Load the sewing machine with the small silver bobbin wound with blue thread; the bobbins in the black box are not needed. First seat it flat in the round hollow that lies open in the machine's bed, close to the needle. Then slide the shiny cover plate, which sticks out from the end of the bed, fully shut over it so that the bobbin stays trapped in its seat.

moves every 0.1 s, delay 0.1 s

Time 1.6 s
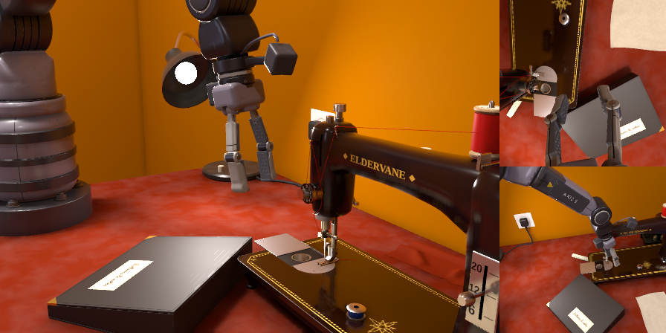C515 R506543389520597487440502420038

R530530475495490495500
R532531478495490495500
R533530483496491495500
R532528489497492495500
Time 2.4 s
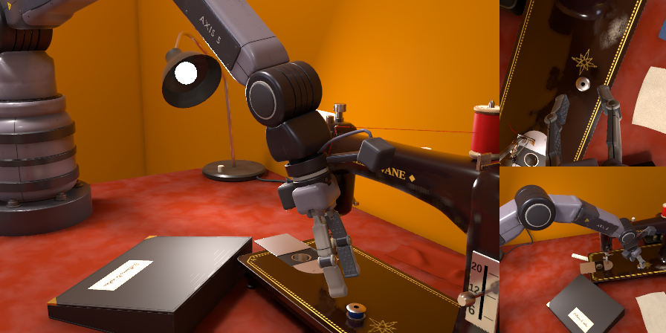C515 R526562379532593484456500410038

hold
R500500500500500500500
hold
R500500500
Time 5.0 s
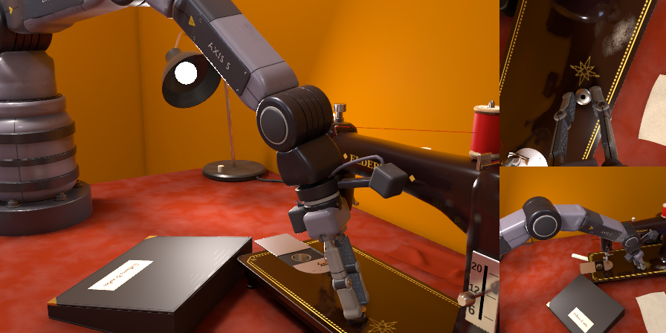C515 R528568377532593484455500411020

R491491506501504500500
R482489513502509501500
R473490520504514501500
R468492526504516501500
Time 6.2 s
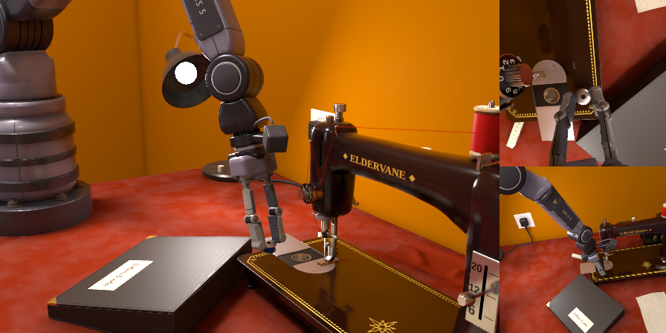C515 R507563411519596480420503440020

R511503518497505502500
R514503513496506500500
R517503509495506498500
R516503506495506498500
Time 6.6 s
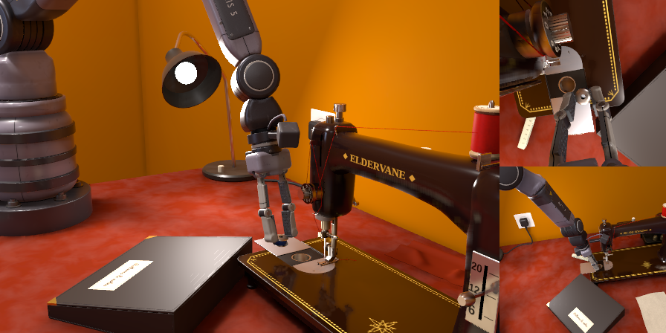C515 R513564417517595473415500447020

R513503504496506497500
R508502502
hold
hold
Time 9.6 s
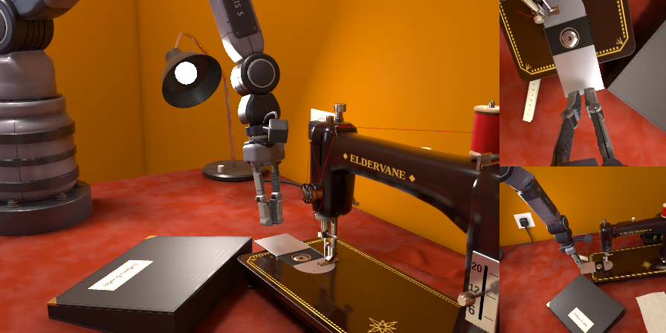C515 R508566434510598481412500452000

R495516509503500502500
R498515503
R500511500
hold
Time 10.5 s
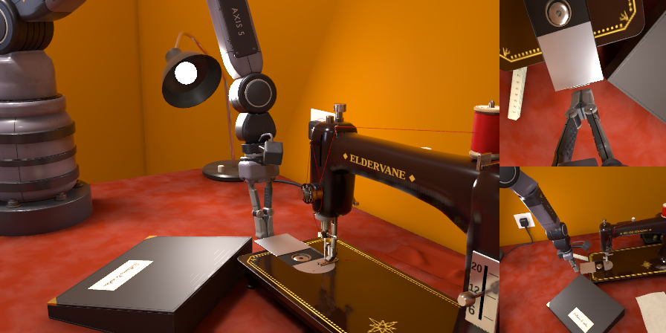C515 R508572434509598484412500452000

R508500486
R508500486
R508500487
R506500489
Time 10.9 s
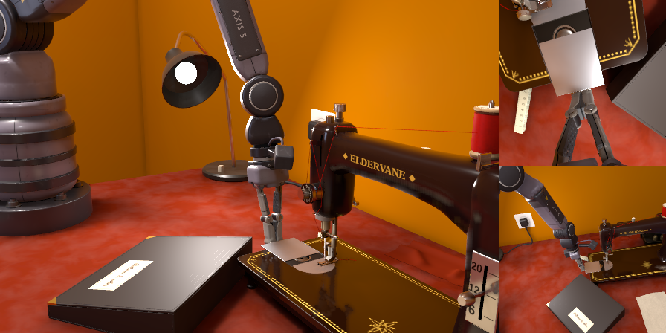C515 R511572429509598484412500452000

R504500492
R503500496
R502499498
hold
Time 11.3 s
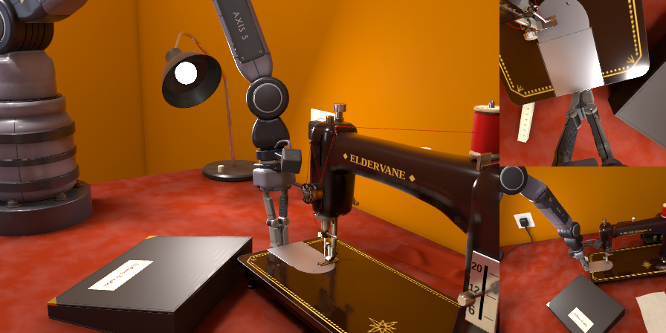C515 R512572427508598484412499452000

hold
R498496504
R495491510500500499540
R492480514500500500540
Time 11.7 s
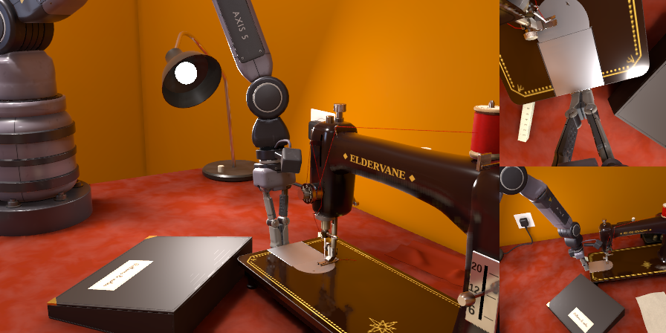C515 R511571428509598484412500452000

R491469514500500500540
R492463513500501500540
R494464512500500500540
R496471508500500500540
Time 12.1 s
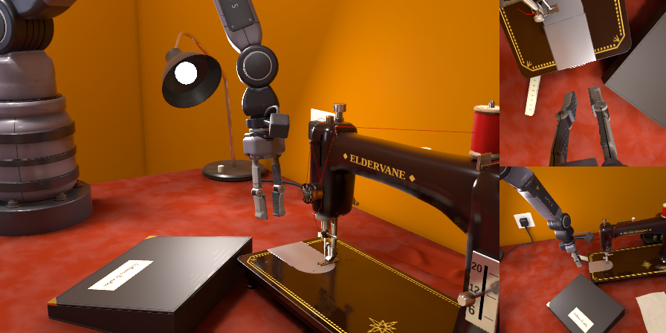C515 R508556435509598484412500452030

R497481504500500500540
R499491502500500501540
R500497501500500500540
R500500500500500500535
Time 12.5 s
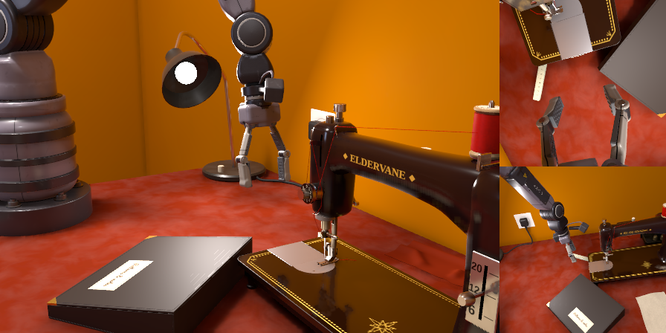C515 R507551436509598484412500452061

hold
hold
hold
hold
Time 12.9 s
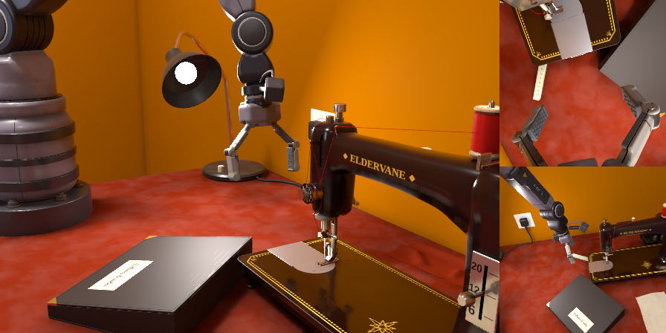C515 R507551436509598484412500452092

hold
hold
hold
hold
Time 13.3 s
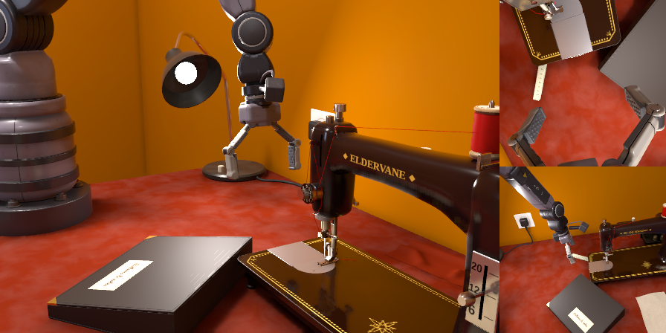C515 R507551436509598484412500452092

hold
hold
hold
hold
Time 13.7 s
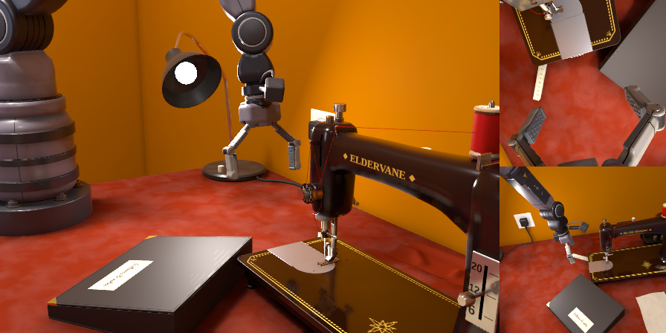C515 R507551436509598484412500452092

done
